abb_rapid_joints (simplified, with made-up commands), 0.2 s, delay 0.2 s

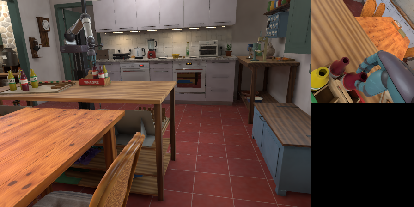R joints -68 64 -25 74 5 13 32, 495 507 1024, 0 1 -100, 90 43 1, 16, tips 15 29 124, 24 59 125, 6 61 125, -10 43 56, -22 41 51. Torso joints 893. Base. Camera 2317 1509 1190, -94 -22 -27, -22 97 -4
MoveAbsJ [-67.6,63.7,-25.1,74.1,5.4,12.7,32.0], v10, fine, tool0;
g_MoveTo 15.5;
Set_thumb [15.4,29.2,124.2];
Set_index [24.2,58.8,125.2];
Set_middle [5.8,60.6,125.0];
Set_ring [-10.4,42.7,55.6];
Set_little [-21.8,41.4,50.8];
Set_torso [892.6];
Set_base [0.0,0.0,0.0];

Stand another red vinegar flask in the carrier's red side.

MoveAbsJ [-67.6,65.1,-25.1,73.8,5.6,11.7,32.4], v30, fine, tool0;
g_MoveTo 0.5;
Set_thumb [18.4,52.2,116.1];
Set_index [21.7,46.6,120.3];
Set_middle [5.4,49.9,120.1];
Set_ring [-10.6,43.0,55.2];
Set_little [-21.4,41.4,50.9];
Set_base [0.0,0.2,0.0];
